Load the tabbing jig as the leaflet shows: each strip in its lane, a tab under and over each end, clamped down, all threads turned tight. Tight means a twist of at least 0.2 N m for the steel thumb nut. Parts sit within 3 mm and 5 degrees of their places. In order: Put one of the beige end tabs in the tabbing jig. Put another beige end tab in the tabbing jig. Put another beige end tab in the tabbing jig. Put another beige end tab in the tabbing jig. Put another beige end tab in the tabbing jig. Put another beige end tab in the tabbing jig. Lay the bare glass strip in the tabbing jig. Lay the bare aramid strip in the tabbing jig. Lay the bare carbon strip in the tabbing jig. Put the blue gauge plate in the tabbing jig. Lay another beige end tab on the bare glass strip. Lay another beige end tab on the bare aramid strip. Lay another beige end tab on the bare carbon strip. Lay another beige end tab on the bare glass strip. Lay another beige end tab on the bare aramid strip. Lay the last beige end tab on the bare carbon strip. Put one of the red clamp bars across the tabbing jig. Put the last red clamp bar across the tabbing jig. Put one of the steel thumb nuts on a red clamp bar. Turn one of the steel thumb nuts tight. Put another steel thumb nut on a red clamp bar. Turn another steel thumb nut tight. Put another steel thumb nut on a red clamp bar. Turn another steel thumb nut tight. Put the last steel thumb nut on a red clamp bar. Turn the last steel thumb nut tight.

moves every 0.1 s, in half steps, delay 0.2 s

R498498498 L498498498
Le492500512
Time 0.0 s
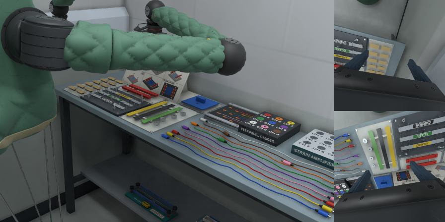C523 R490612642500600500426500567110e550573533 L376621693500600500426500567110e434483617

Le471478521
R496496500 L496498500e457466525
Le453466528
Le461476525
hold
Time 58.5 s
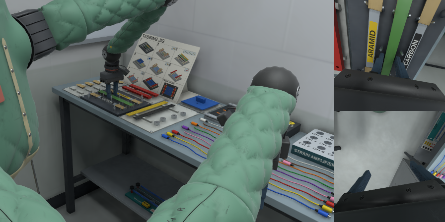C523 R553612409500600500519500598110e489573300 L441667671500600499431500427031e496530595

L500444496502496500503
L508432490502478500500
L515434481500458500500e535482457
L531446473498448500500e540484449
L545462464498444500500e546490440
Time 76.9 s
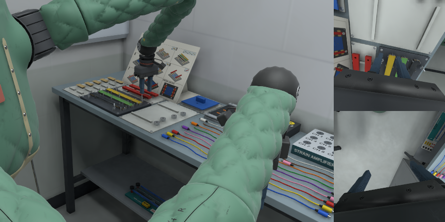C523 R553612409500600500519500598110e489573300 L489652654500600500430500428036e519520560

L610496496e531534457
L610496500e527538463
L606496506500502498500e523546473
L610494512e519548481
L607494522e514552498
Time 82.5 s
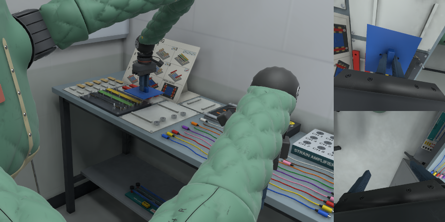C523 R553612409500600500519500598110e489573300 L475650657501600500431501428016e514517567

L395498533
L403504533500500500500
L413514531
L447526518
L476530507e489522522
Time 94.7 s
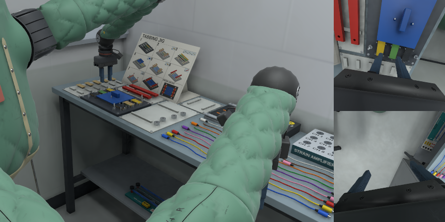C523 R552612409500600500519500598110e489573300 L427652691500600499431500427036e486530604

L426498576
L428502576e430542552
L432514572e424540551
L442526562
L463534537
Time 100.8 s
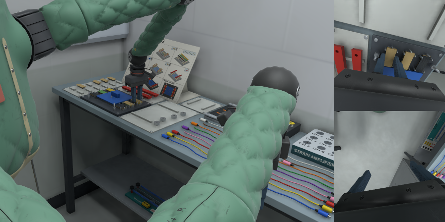C523 R553612409500600500519500598110e489573300 L472666659500600500431500427024e511525576

hold
L498496498
L498480498e502492494
L498450498e505478482
L480434511500500498505
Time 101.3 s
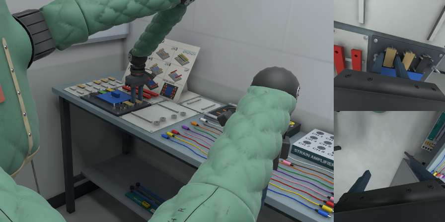C523 R553612409500600500519500598110e489573300 L472666659500600500431500427031e511524576

L451438528
L425456544500500500500
L414480555e468516551
L408494559e458520561
L404496557e456526561
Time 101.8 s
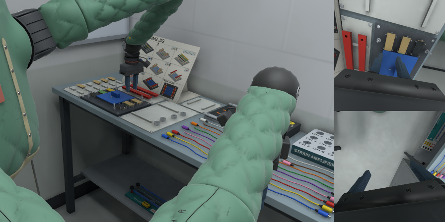C523 R552612409500600500519500598110e489573300 L460653666500600500431500427036e505520582

L404494557e458532557
L406494555e454530558
L410496555e452530556
L406496557e448532556
L406498557e446534554
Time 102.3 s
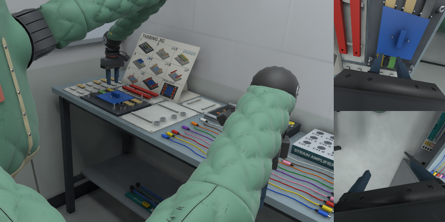C523 R553612409500600500519500598110e489573300 L435652683500600500431500427036e491526599

L406498557e444540554
L406498557e442538550
L406500557e436538550
L408508553e434540548
L418518549
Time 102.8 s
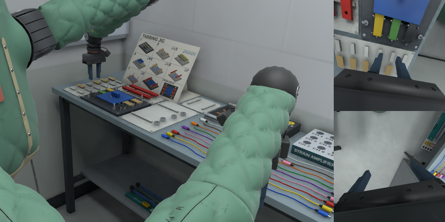C523 R553612409500600500519500598110e489573300 L410653699500600500431500427036e473536614

L441528536
L469536519
L492528504
L498512498
hold
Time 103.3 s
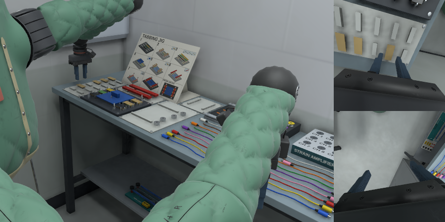C523 R552612409500600500519500598110e489573300 L395660709500600500431500427036e461544622

hold
hold
L496514498
L498530498
L498530498
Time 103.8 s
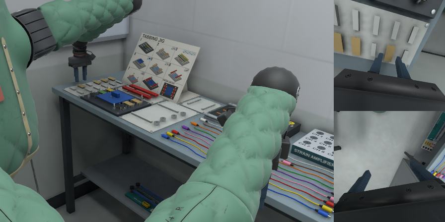C523 R553612409500600500519500598110e489573300 L395662709500600500431500427036e460544623

L498522498
L498510498
hold
hold
L498496498500500500483
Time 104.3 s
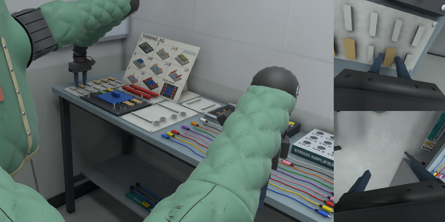C523 R553612409500600500519500598110e489573300 L395668709500600500431500427036e458546624

hold
hold
hold
L498492498
L498468498
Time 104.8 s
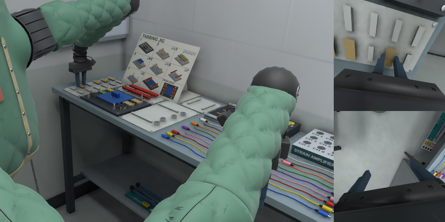C523 R553612409500600500519500598110e489573300 L395668709500600500431500427024e458546624

L502442494500500500493
L521430471500500500504
L542434447e565452460
L558454430
L563476422
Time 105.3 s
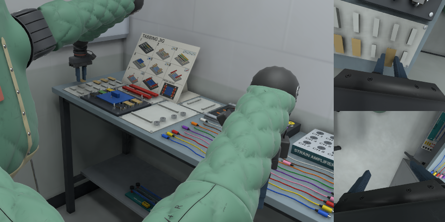C523 R552612409500600500519500598110e489573300 L398657705500600500431500427024e468538618

L567490420
L569496420
L567498420
L569498418e560464440
L569496418e554462440
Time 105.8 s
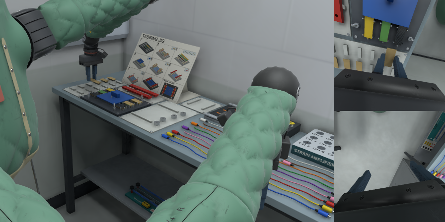C523 R553612409500600500519500598110e489573300 L417652684500600500431500427024e486527603

L569496416
L569496418
L567498420
L569500418
L567502420e546476432
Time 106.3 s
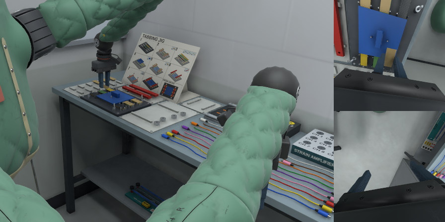C523 R553612409500600500519500598110e489573300 L436652661500600500431500427024e500517586

L562512426e538482441
L554524434
L533532459
L512532486
L500522496
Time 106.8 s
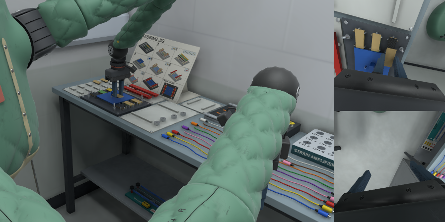C523 R553612409500600500519500598110e490573300 L454657642500600500431500427024e508513573

hold
hold
L498494498
hold
hold
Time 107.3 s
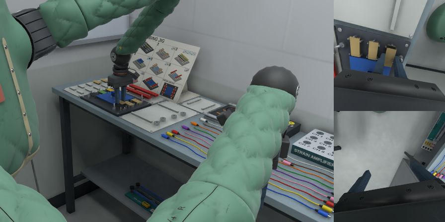C523 R552612409500600500519500598110e489573300 L454661641500600500431500427024e508515575

L496508500
L496518500
L498518498
L498512498
L498506496
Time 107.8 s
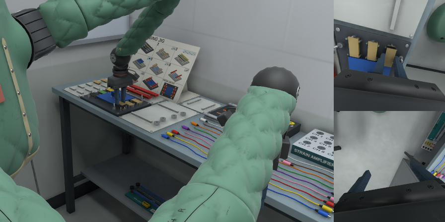C523 R553612409500600500519500598110e489573300 L454664641500600500431500427024e508517576

L500502496
hold
L498498498500500500510
L498498498500500500507
hold
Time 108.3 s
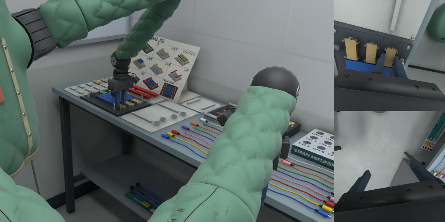C523 R553612409500600500519500598110e489573300 L455666641500600500431500427024e508518577

hold
hold
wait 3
L498466498500500498505e505484484
L494436504e509470472
L479432535e502484488
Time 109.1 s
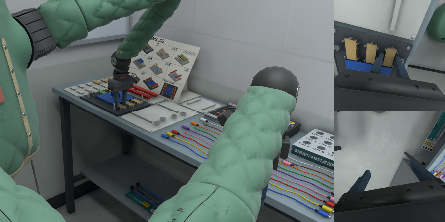C523 R553612409500600500519500598110e489573300 L455665641500600500431500427031e508516576

L464448567e491508516
L451470592e479526543
L447488602e472538557
L447496602e466542561
L447496600e464544559
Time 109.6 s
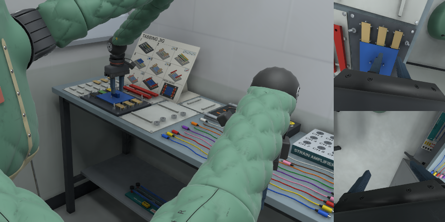C523 R553612409500600500519500598110e490573300 L447652656500600500431500427036e502517583

L447494600e460544559
L447494598e456544559
L449496598e454548558
L449498600e448548558
L449498600e444546556
